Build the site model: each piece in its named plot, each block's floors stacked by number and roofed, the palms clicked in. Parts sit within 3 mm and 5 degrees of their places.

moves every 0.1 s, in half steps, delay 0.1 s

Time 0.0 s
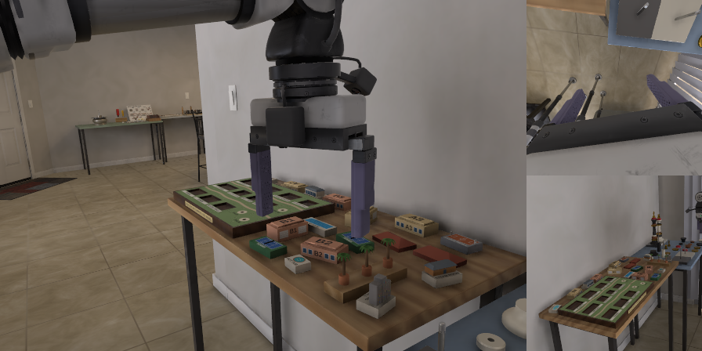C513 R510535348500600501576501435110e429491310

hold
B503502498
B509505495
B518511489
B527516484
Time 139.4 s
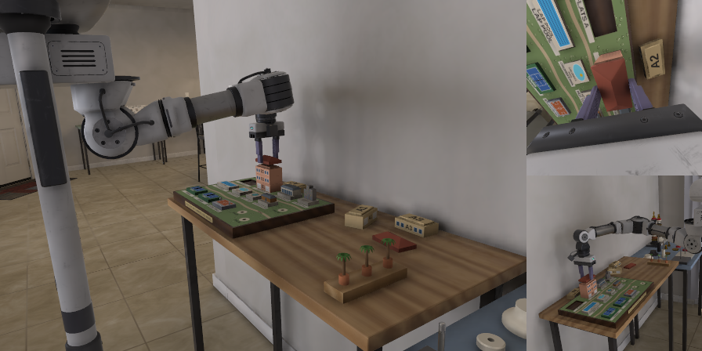C513 R501559571499600499587501550049e505502480

hold
R500502500
R500504500
R500510500
R500512500
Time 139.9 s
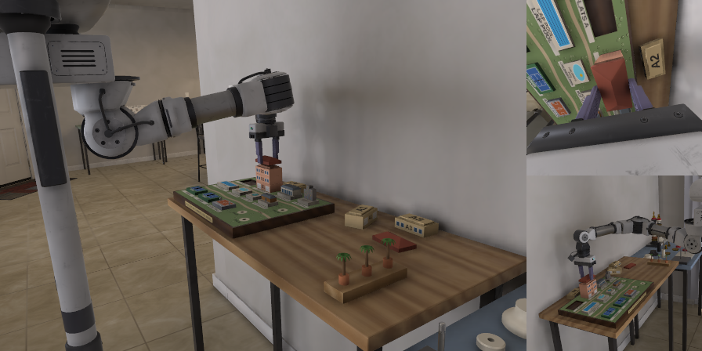C513 R502559570499600500587501550049e505502480

R500512500
R500512500
R500510500
R500508500
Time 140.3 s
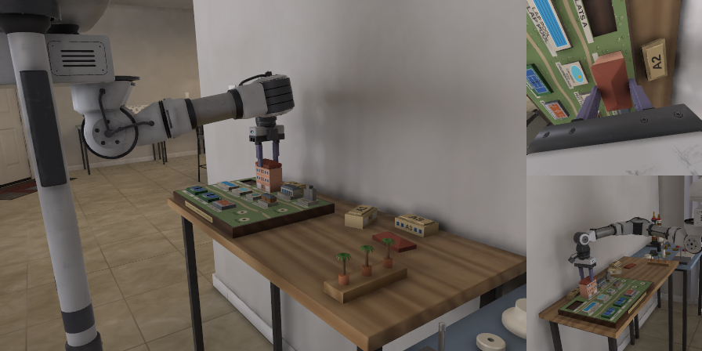C513 R502562571499600500587501550049e505504480

hold
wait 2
R498504499500500500510
hold
hold
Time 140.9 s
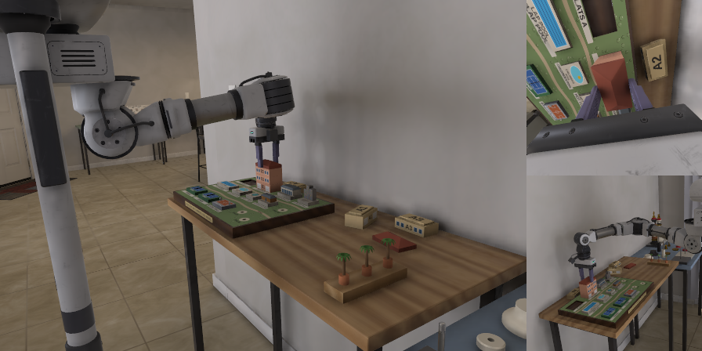C513 R501563570499600500587501550050e506504480

hold
R500494500
R500482500
R504468495500502500500e498478496
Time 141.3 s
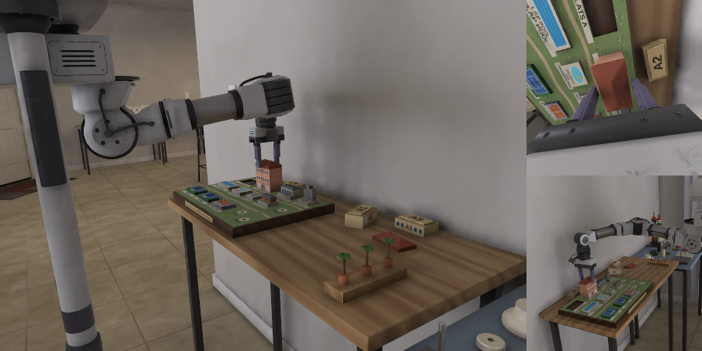C513 R501562570499600500587501550059e506504480

R510456487500504500500e499470484
R522456474500512500500
R534468458500520500500
R545484444500526500500
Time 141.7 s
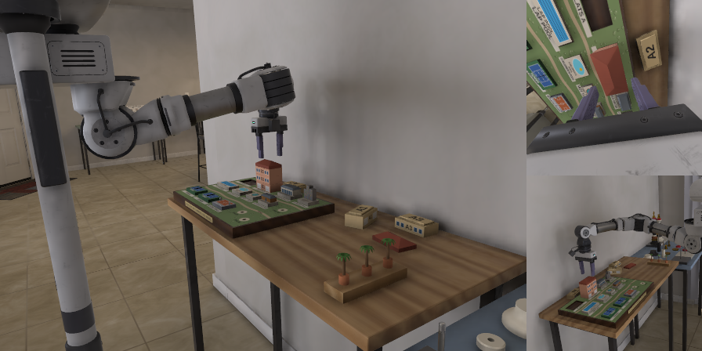C513 R504554568499600500589501546059e506499477

R552492434500530500500e512490434
R557498427500532500500e510490430
R556500425500534500500e508494429
R556500425500534500500e506496432
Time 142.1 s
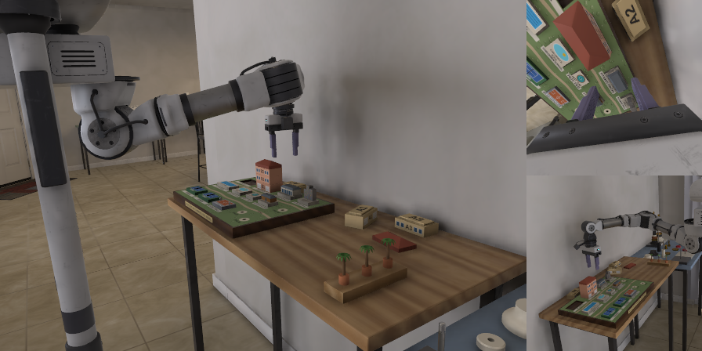C513 R517552552499600500597501522059e508497463

R558500426500534500500e502496437
R558500426499534502500e500500440
R558500426499534502500e497498440
R558504426500534500500e496500442
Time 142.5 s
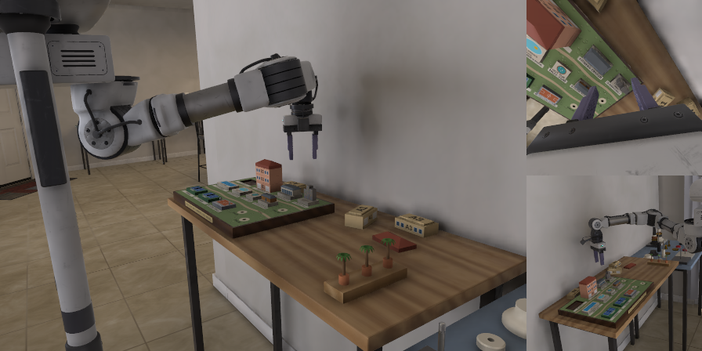C513 R529552535499600501600501496059e509497448

R556508425498534499500e493500445
R557518427498534499500e494508451
R557528427500534500500e494514451
R557542427500532500500e495520454
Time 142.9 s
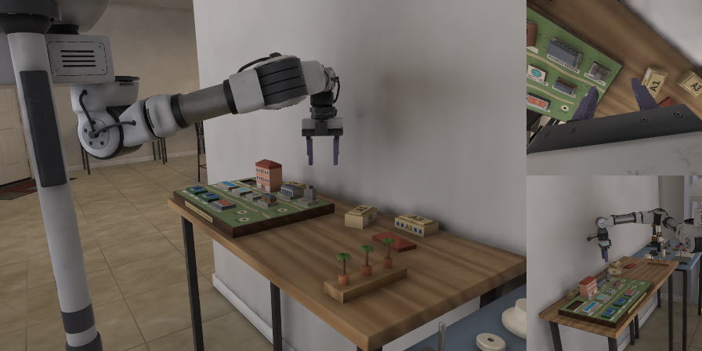C513 R542555519499600500596501470059e508497436

R555550429500532500500e494520458
R552554434500530500500
R549556434500530500500
R544556441498526499500
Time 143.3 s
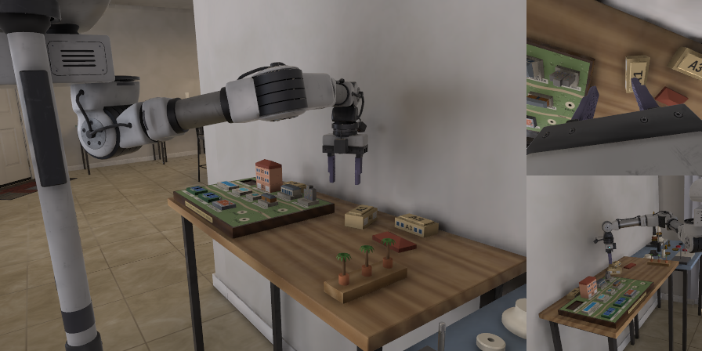C513 R554566504499600501586502449059e507502427

R539552452498522499500e498524483
R527538468500516500500e497514488
R512522484
R504510495
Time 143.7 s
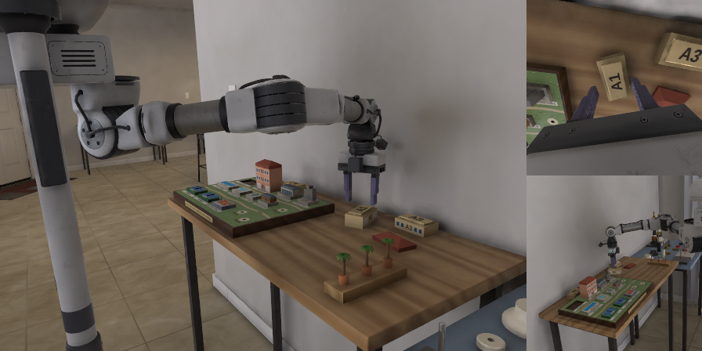C513 R561576495499600501577501436059e507508423

R501504498
hold
hold
R499504502
R499508502
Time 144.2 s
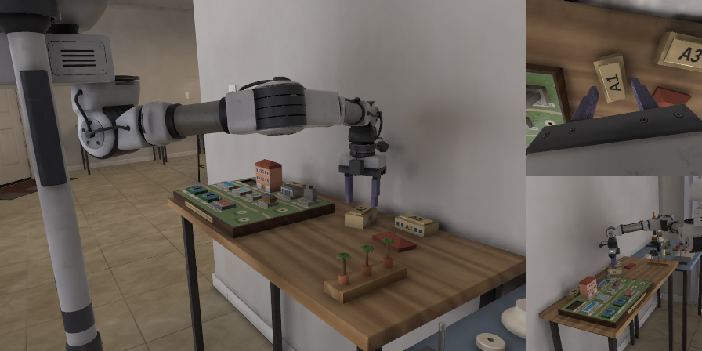C513 R561577494499600501577501436059e506508423

R499520502
R502530501
R502534501
R500532500
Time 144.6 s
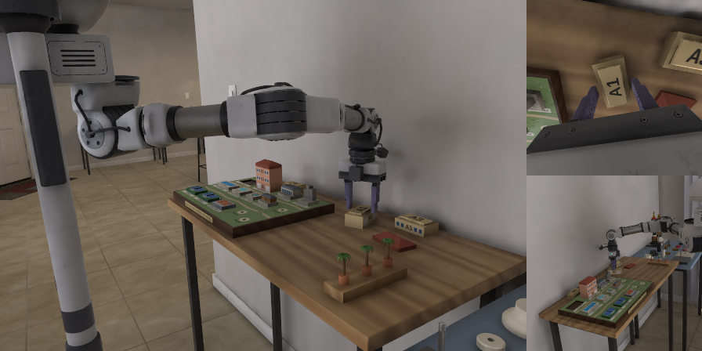C513 R561582495499600501577501436059e507511423

R498524499
R500514500
hold
hold
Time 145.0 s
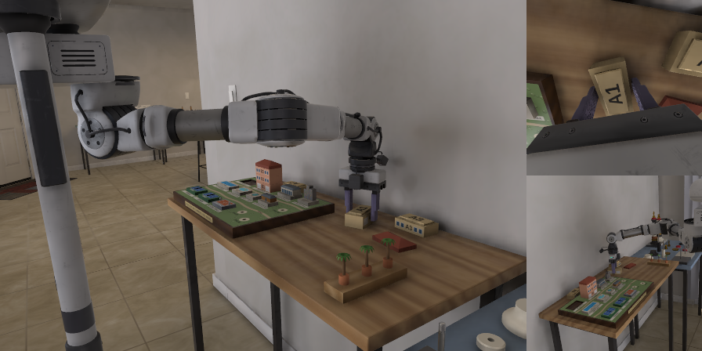C513 R561586495499600501577501436059e507514423

R500500500500500500481
hold
hold
hold
hold
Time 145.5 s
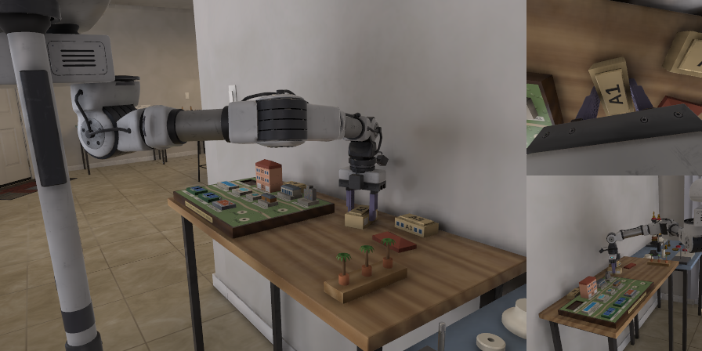C513 R561586495499600501577501436049e507514423

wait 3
R500490500
R499478502e498482499
R493456510500506500500e497466500
R484438521500512500500
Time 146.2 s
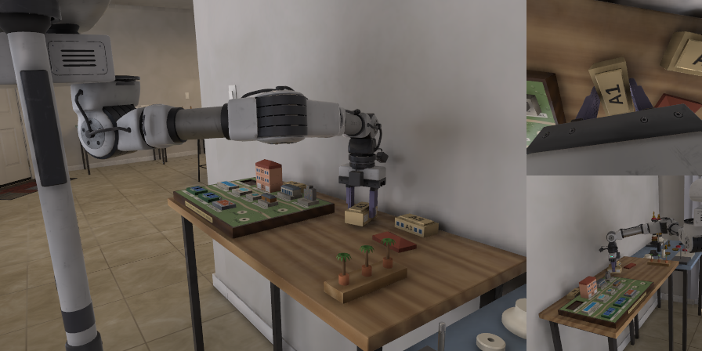C513 R561583495499600501577501436049e507512423

R472430541498522499500
R459432559500530500500
R451434566500534500500e503458532
R449434569500536500500e502456537
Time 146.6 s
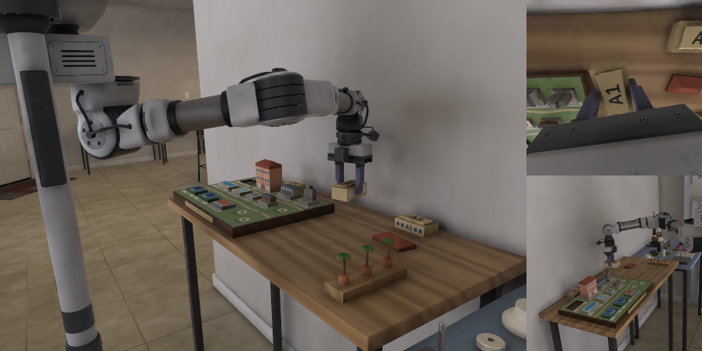C513 R554568505500600501564501423049e507505426

R450436570500538500500e502460541
R449440572502538501500e503464547
R447446575502540501500e500464550
R445452577500540500500e499466554
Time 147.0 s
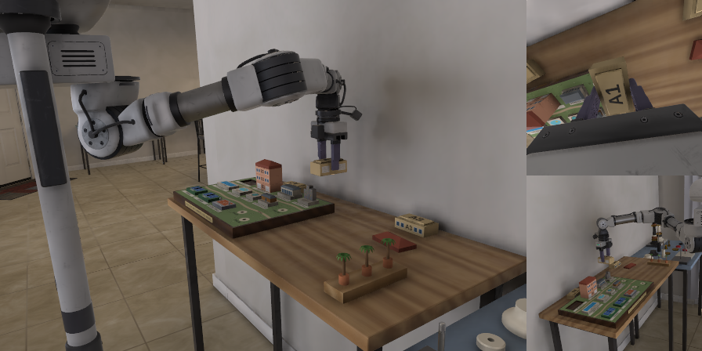C513 R544556518499600501543501410049e507496435

R443466580500542500500e500476560
R441480583500544500500e499482564
R441490583500544500500e497484568
R441496583502544501500e494486568
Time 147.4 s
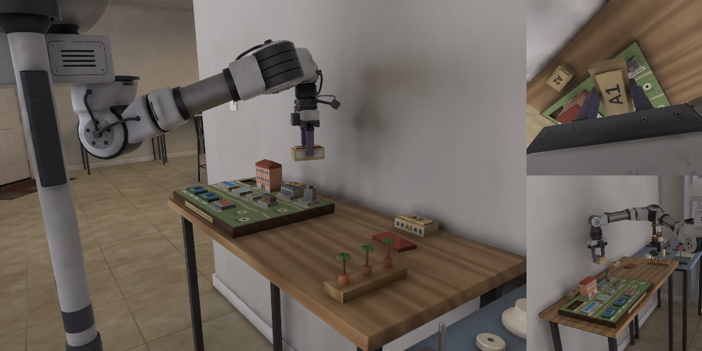C513 R530548538500600500508500400049e507490448

R439500585502546501500e492490571
R439500585500546500500e489492574
R439500585500544500500e491506576
R441498583501544498500e491520576
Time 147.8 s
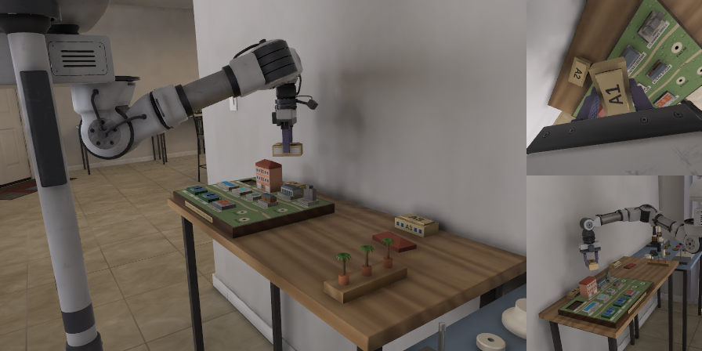C513 R516548556499600500474500404049e505487464

R441500583501546498500e484514578
R439500585500546500500e474502578
R439500585502544501500e469498582
R441502583501544498500e465502581
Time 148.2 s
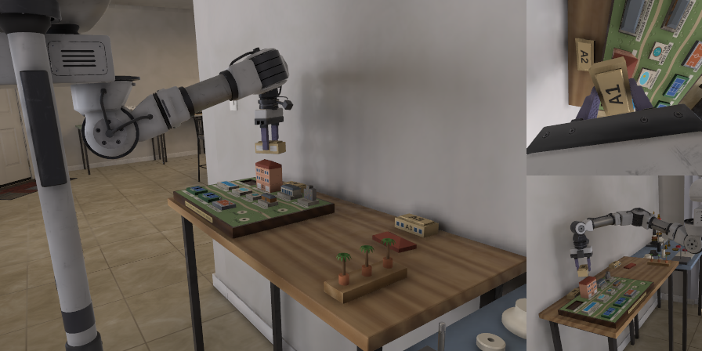C513 R502548575499600500443500418049e501490482

R442506581501544498500e461506578
R444514578500540500500e458514576
R454530565500534500500e463520562
R462544551501528498500e471524548
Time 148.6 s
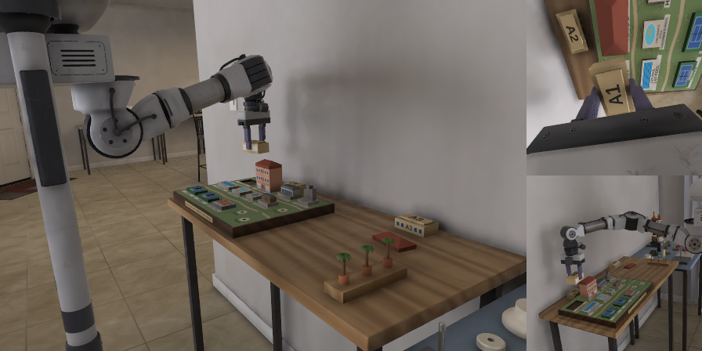C513 R490551592499600500420499440049e493491500

R477554530503518500500e487526530
R489562514502508501500e498526513
R496564505e504530505
R499562502e505532504
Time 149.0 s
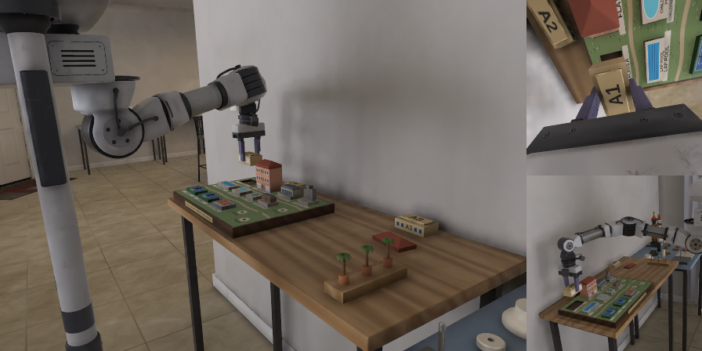C513 R485563598499600501414500450049e489497507

R500556500e505528504
R501550498
R500534500
R500516500
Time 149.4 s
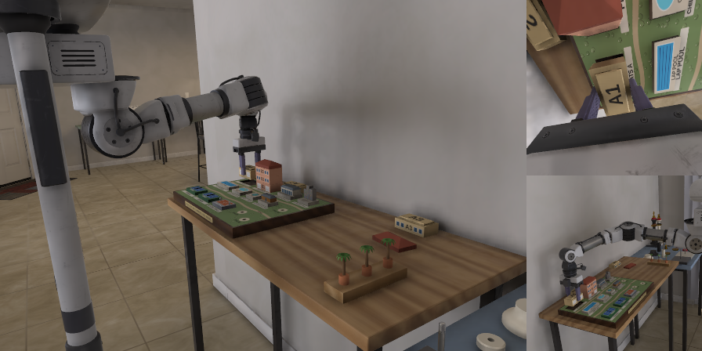C513 R485575598499600501414500449049e490503508

R500504500
hold
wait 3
R500502500
R500504500
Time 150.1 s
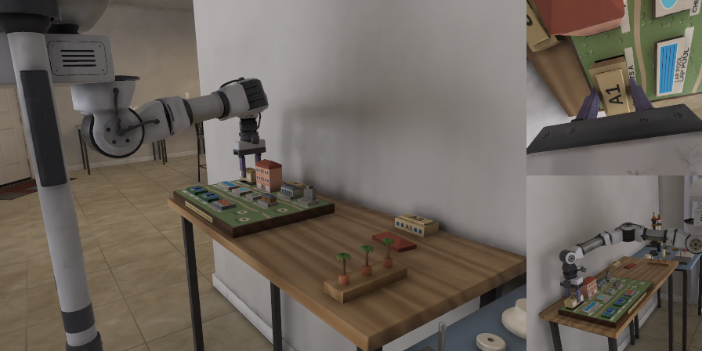C513 R485577598499600501414500449049e490505508

R500508500
R498512499
R498514499
R500514500501500498500
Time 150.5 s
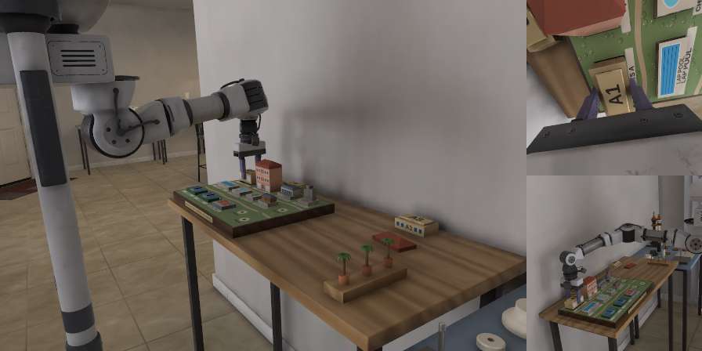C513 R485578598499600501414500449049e490506508

R502512501
R500510500
hold
hold
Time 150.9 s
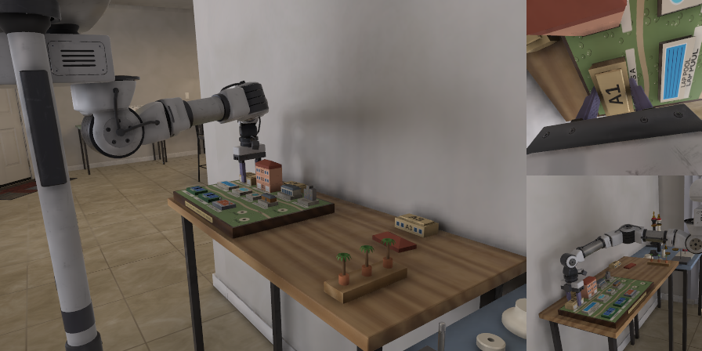C513 R485581598500600501414501450049e490507508

hold
R500504500500500500510
hold
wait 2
R500494500
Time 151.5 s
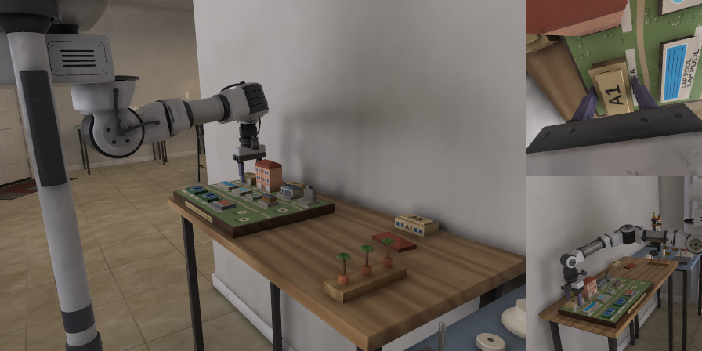C513 R485582598500600501414500450059e490507508

R500484500
R500466500
R500448500e497468498
R501434496500500500478e498458493
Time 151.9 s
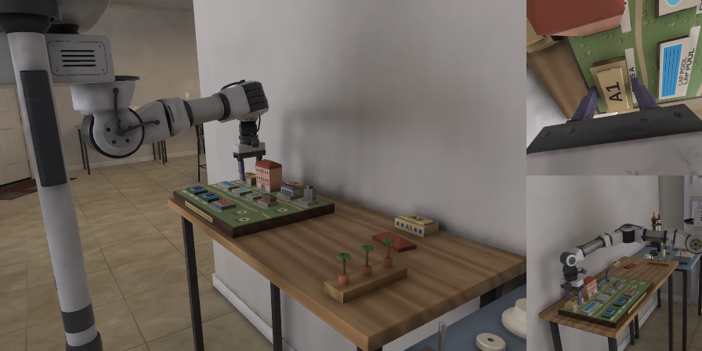C513 R485579598500600501414500450059e490506508

R502430487
R510430470
R517430448
R522438427e533452430
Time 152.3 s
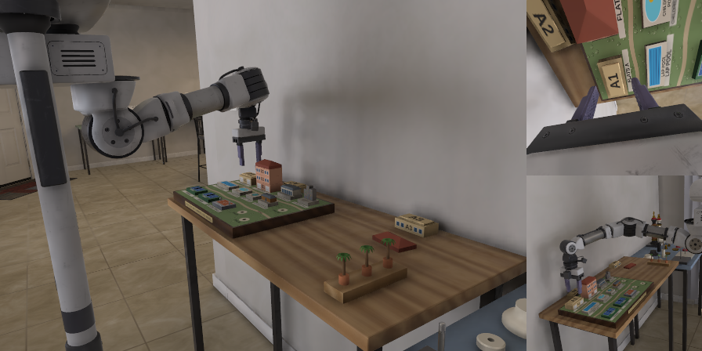C513 R486563595500600501414501449058e491497504

R527452413e534454418
R528468406e533466412
R529484404e531476408
R530494403e527480408
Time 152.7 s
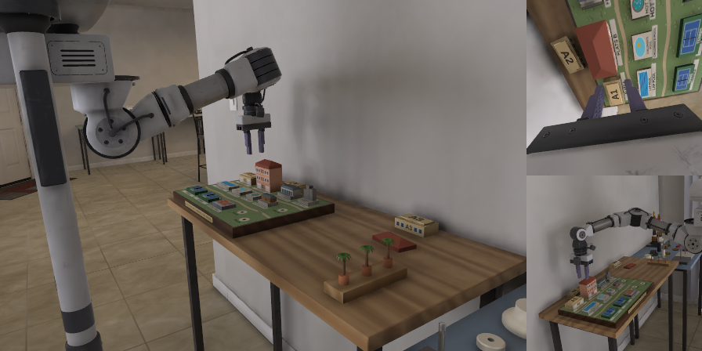C513 R492552577500600502414501449037e499487486

R529498402e522484404
R529500402e518494406
R530502403e521516406
R530502403e516522405
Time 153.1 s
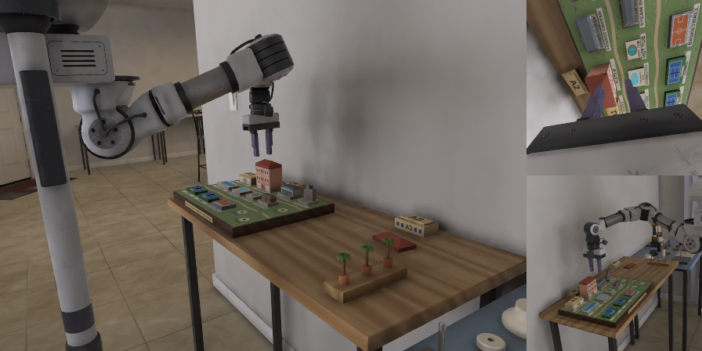C513 R498551556500600502414501449037e504484465

R530500403e506510405
R529500402e495498406
R527500403
R529500404
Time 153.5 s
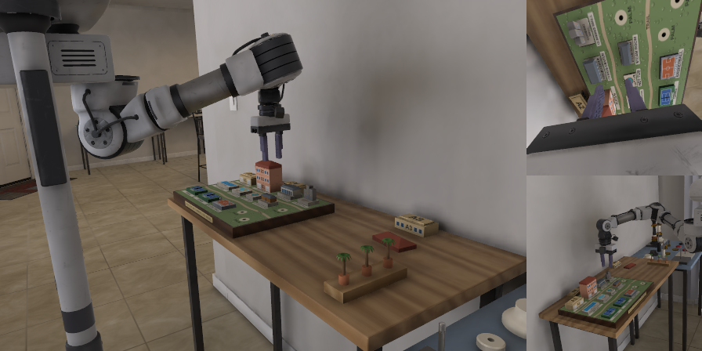C513 R505551534500600502414501449037e506486443

R530500403
R529500402e473500412
R527500403e468498416
R529500404e465504419
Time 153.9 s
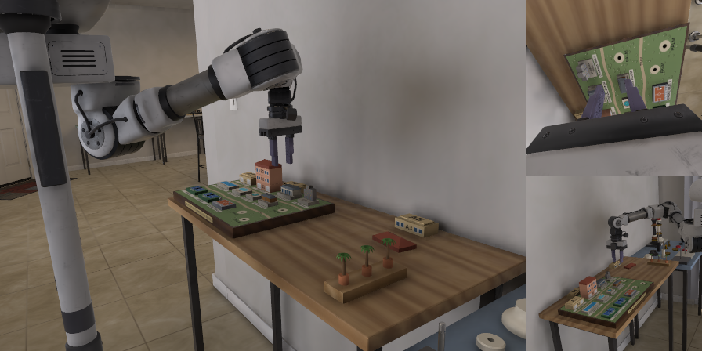C513 R512551513500600502414501449037e501487422

R530500403e461508421
R530500403e457508423
R529500404
R530500403
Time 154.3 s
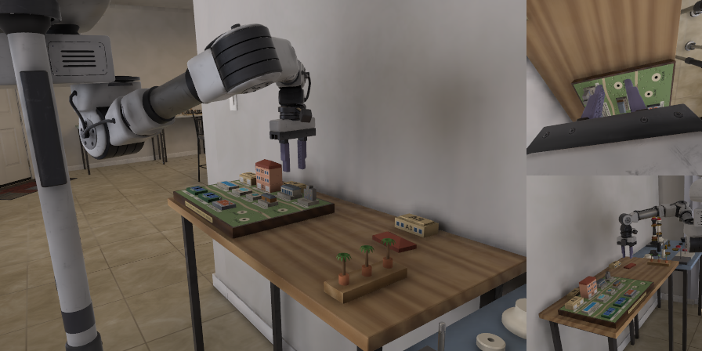C513 R518551492500600502414501449037e493489404

R530502403497500500500
R530502403e452506444
R529502404e451506449
R527504403e451512451
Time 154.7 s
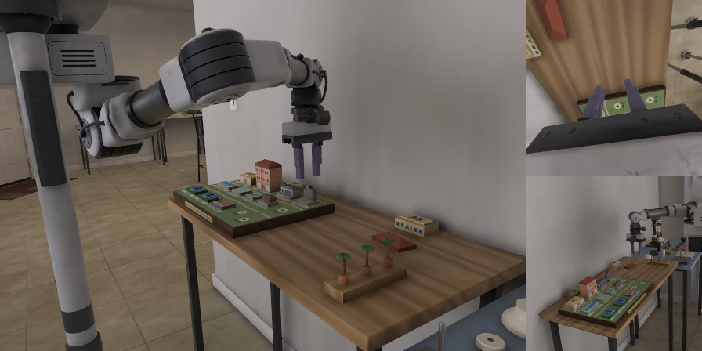C513 R524551473500600501414501449037e483492390

R527512403e454514458
R530518403
R530526403
R529532404
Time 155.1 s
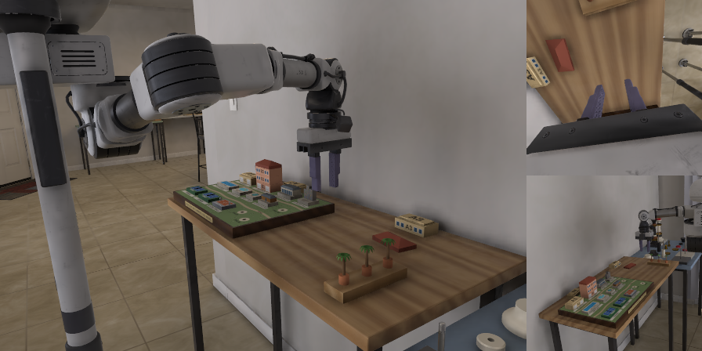C513 R531553451500600501414501449037e472495380

R529538407e469524474
R529540407e473520480
R528538409e476522482
R524532418e481522486
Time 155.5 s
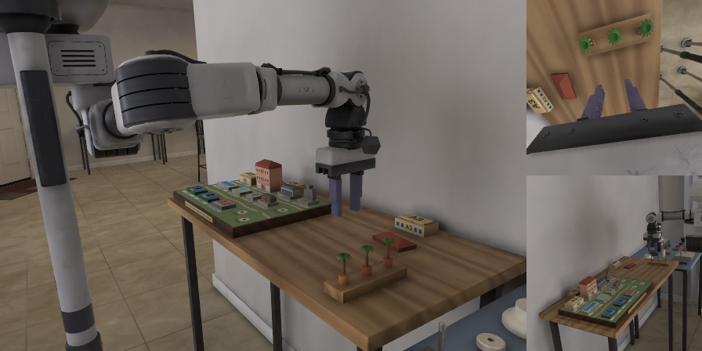C513 R538561428500600501414501449037e465501374

R519524434e487516490
R514518455
R507508478
R502504494
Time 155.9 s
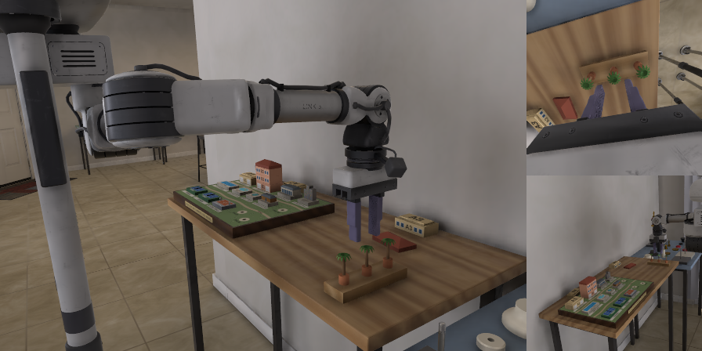C513 R543567413500600501414501449037e462505371

hold
R500500500
hold
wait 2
R500504500
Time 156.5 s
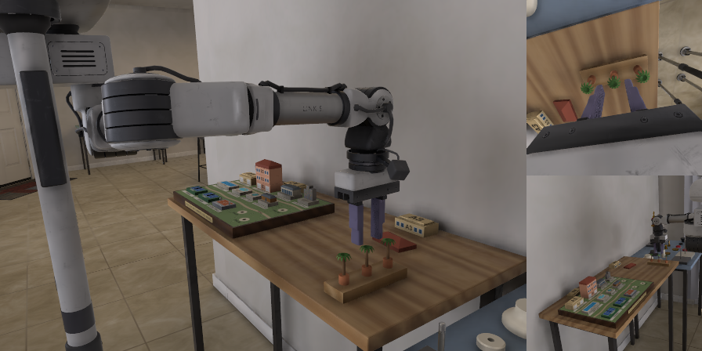C513 R543568412500600501414501449037e462505371

R500510500
R500524500
R499536502
R499540502
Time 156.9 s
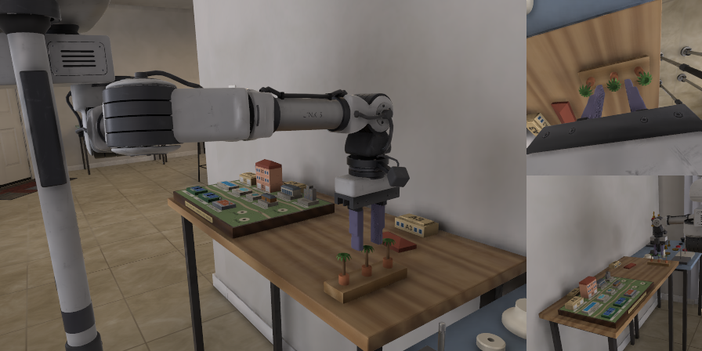C513 R543570412500600501414501449037e462507371

R500538500
R500528500e506510502
R500514500e502498501
R501504498
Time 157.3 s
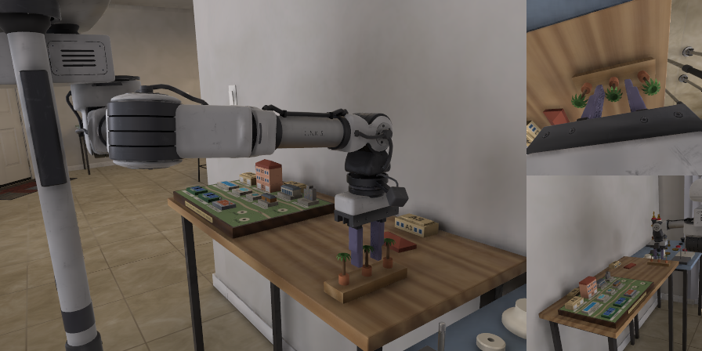C513 R543578412500600501414501449037e463511371

R500502500
hold
R500500500500500500481
hold
hold
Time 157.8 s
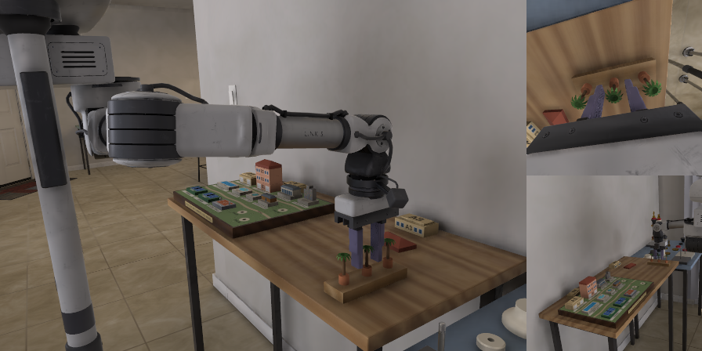C513 R543579412500600501414501449037e463510371

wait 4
R500500500500500500492
hold
hold
R500490500500500500490
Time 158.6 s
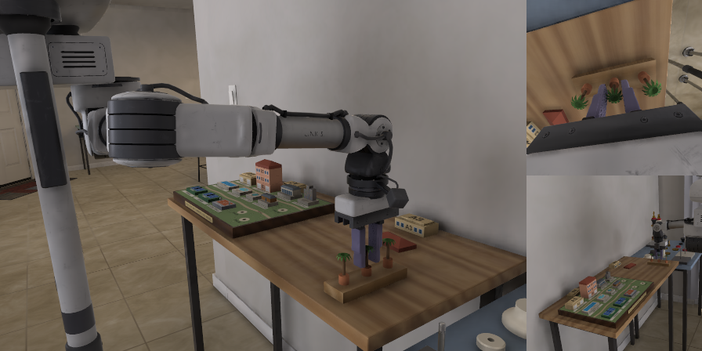C513 R543579412500600501414501449026e463510371

R499478502
R496460505
R492448511
R477458530
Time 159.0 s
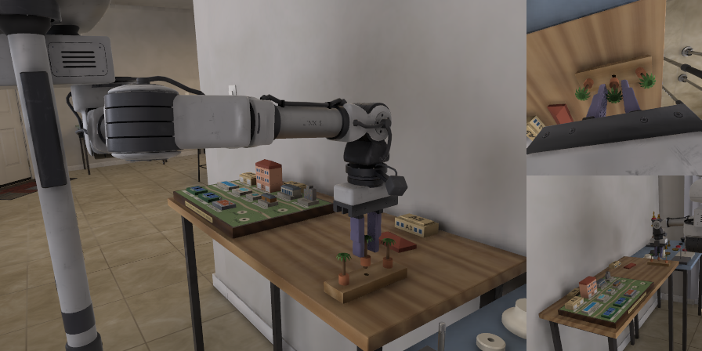C513 R542572413501600501414501449026e462508371

R462478551e491478498
R449492572e499484502
R441498583e502492501
R438500586e505492504
